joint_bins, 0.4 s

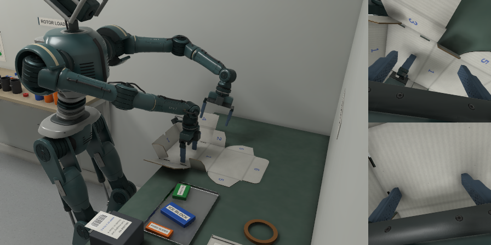R joints 72 -22 -110 33 92 -69 58, 476 133 815, -1 0 -100, 1 100 0, 110. L joints 87 45 -105 66 113 -77 -62, 525 297 923, -15 -27 -95, 96 18 -20, 110. Torso joints 445. Base. Camera 984 -1062 1592, -37 82 -44, 91 42 3

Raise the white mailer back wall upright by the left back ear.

128 128 128 128 128 128 128 255 104 99 136 77 121 133 70 255 128 128 128 128
